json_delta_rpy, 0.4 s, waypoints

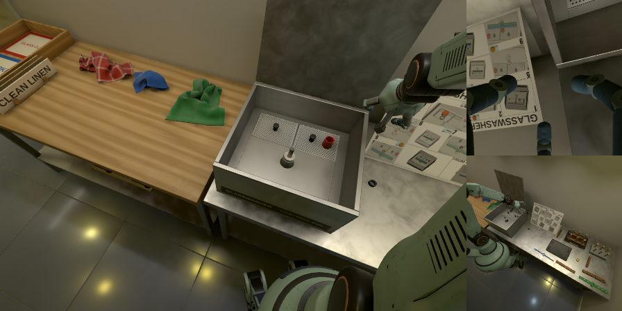R 424 -296 275, 43 -38 -82, 90 28 35, 67, tips 0 -42 146, 36 20 146, -36 21 146. Base. Head -8 58. Camera 41 200 736, 52 -7 -85, -14 -99 0

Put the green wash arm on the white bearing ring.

{"arm": {"position": {"x": 0.2, "y": 0.0, "z": -0.3}, "grip": 0.48, "thumb": {"thumb_x": 0.0, "thumb_y": -0.1, "thumb_z": 0.0}, "index": {"index_x": 0.5, "index_y": 0.0, "index_z": -0.1}, "middle": {"middle_x": 0.6, "middle_y": 0.1, "middle_z": -0.1}}, "base": {"forward": -8.9, "left": -17.1, "turn_left": -1.7}}
